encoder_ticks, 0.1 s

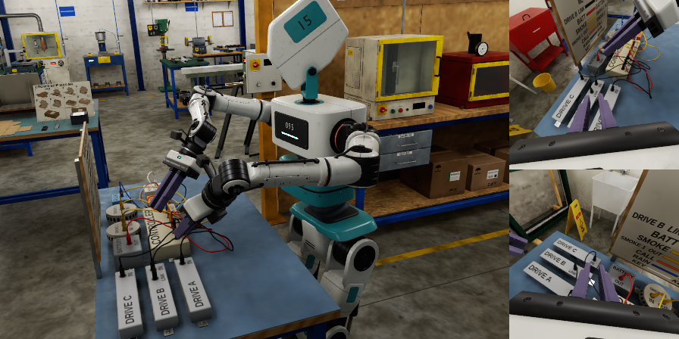R joints 108 9 -105 85 65 -61 74, 636 47 214, 69 16 -70, 23 -97 0, 20. L joints 98 51 -94 66 130 -67 -58, 625 238 216, 28 -65 -71, -92 -39 0, 20. Torso joints 384. Base. Camera 918 1187 720, -44 -83 -34, -88 48 -4
3278,2150,856,3010,2791,1352,2887,20,3160,2624,983,2804,3533,1285,1391,20,384,0,0,2048

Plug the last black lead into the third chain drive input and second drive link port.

done
